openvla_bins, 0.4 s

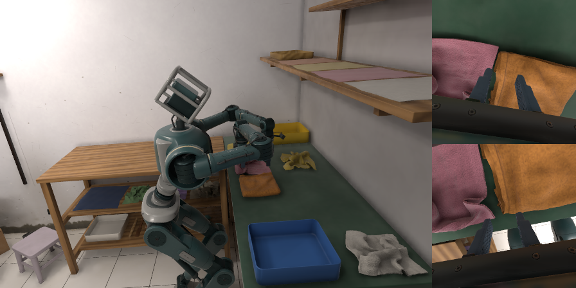R 142 103 1449, 7 93 37, 2 37 -93, 40. L 274 95 1446, 7 93 37, 2 37 -93, 40. Base. Camera 723, -7 -93 -36

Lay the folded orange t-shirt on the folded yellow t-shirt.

129 144 78 141 127 128 117 129 145 79 139 127 127 116 128 128 128
